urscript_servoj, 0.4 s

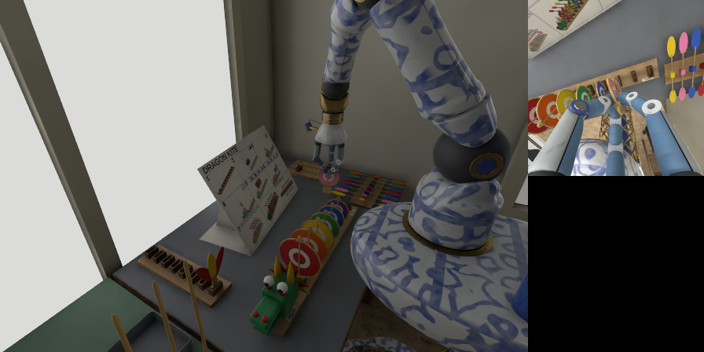R joints -26 31 -63 126 40 46 75, 375 -163 209, 0 0 -100, -75 -66 0, 1, tips 0 -8 146, 9 5 148, -6 3 146. Torso joints 574. Base. Camera 114 580 592, 50 -73 -46, -84 -54 -4
servoj([-0.4489, 0.5389, -1.1022, 2.2046, 0.6933, 0.8058, 1.3065])
rq_move(253)
set_thumb([0.000, -0.008, 0.146])
set_index([0.009, 0.005, 0.148])
set_middle([-0.006, 0.003, 0.146])
set_torso([0.574])
set_base([0.000, 0.000, 0.0000])

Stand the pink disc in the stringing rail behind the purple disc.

servoj([-0.2883, 0.5903, -1.0570, 2.2503, 0.7946, 0.7406, 1.2573])
rq_move(255)
set_thumb([0.000, 0.001, 0.142])
set_index([-0.005, -0.005, 0.138])
set_middle([0.003, 0.002, 0.142])
